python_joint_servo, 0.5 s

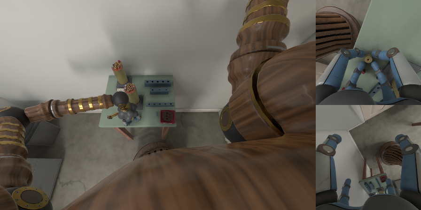R joints 30 107 85 116 72 87 -57, 108 -751 427, 0 0 -100, 0 100 0, 195, tips 0 -110 179, 109 0 179, 0 109 179, -109 0 179. L joints 36 67 -119 123 -125 80 145, 422 45 19, -1 0 -100, 65 76 0, 36, tips 0 28 179, 28 0 179, 0 -28 179, -28 0 179. Torso joints 467. Base. Camera 93 -25 830, 40 -16 -90, -37 -93 0
right.servo_j([0.527, 1.868, 1.477, 2.033, 1.265, 1.522, -0.995])
right.gripper.move(0.195)
right.move_thumb(0.000, -0.110, 0.179)
right.move_index(0.109, 0.000, 0.179)
right.move_middle(0.000, 0.109, 0.179)
right.move_ring(-0.109, 0.000, 0.179)
left.servo_j([0.632, 1.176, -2.079, 2.150, -2.183, 1.404, 2.534])
left.gripper.move(0.036)
left.move_thumb(0.000, 0.028, 0.179)
left.move_index(0.028, 0.000, 0.179)
left.move_middle(0.000, -0.028, 0.179)
left.move_ring(-0.028, 0.000, 0.179)
torso.move(0.467)
base.move(0.000, 0.000, 0.000)

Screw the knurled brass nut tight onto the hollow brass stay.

left.gripper.move(0.018)
left.move_thumb(0.000, 0.018, 0.179)
left.move_index(0.018, 0.000, 0.179)
left.move_middle(0.000, -0.018, 0.179)
left.move_ring(-0.018, 0.000, 0.179)
